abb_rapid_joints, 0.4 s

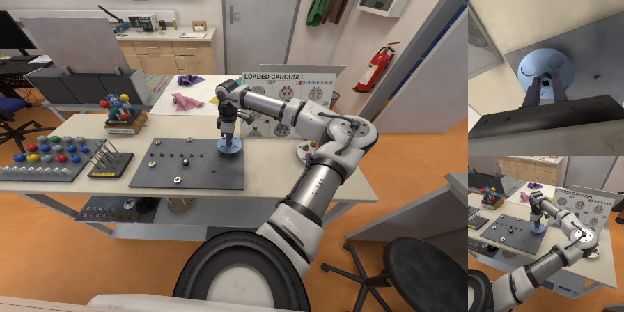R joints 44 101 -91 101 -79 87 -31, 744 67 72, 0 0 -100, -100 3 0, 23. Torso joints 615. Base. Camera 248 7 544, 66 5 -75, 8 -100 0
MoveAbsJ [43.5,101.3,-90.5,101.2,-79.1,87.2,-30.6], vmax, fine, tool0;
g_MoveTo 22.8;
Set_torso [615.2];
Set_base [0.0,0.0,0.0];

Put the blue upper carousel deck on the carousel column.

MoveAbsJ [53.2,103.5,-86.4,100.3,-76.0,91.0,-40.4], vmax, fine, tool0;
g_MoveTo 0.0;
Set_base [-0.1,-0.2,0.0];
